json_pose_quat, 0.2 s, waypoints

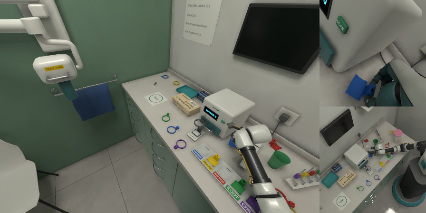R 490 -468 52, 0 0 -100, 82 -58 0, 9, tips 15 29 124, 15 63 125, 7 44 64, -10 41 57, -21 41 52. Base. Camera 77 -8 669, 77 -2 -64, -3 -100 0
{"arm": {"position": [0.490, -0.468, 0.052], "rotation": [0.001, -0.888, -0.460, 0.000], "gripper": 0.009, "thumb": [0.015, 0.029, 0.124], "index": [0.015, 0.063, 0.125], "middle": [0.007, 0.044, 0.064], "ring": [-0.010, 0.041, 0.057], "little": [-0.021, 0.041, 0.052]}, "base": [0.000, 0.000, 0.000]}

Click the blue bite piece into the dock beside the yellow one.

{"arm": {"position": [0.476, -0.454, 0.068], "rotation": [-0.008, -0.864, -0.503, 0.011], "gripper": 0.000, "thumb": [0.016, 0.039, 0.121], "index": [0.017, 0.052, 0.122], "middle": [0.007, 0.045, 0.063], "ring": [-0.010, 0.042, 0.056]}}
